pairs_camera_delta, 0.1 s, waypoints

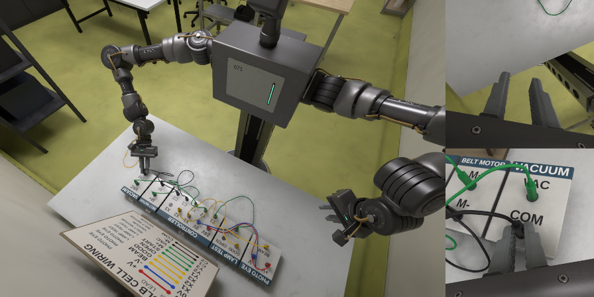R -373 107 952, -6 98 21, -100 -7 2, 13. L 313 191 596, -11 29 95, -45 -87 21, 26. Base. Camera 946, 3 -53 -84

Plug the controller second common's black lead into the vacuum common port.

R: position x=+0 y=+8 z=+13 rotation rx=+0.6 ry=+0.1 rz=-0.1 grip=-13 | L: position x=-1 y=+1 z=+0 rotation rx=+0.1 ry=+0.0 rz=+0.0 | base forward=+0 left=+0 turn_left=+0.0
